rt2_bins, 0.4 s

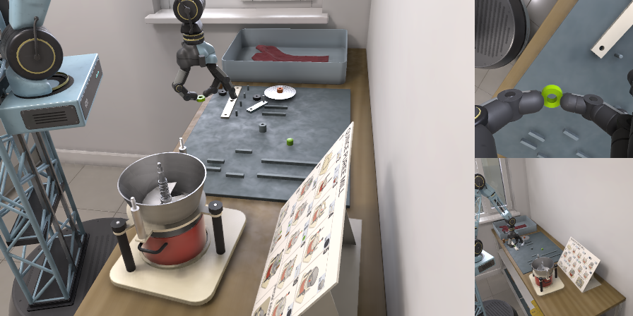R 490 52 128, 0 1 -100, 96 28 0, 18, tips 0 -24 158, 30 99 175, 0 17 160, -30 94 176. Base. Camera 494 -1171 711, 6 83 -56, 99 -12 -7

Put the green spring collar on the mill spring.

0 117 72 148 128 127 184 249 128 128 128 128 128 128 128 128 128 128 128 128 128 128 128
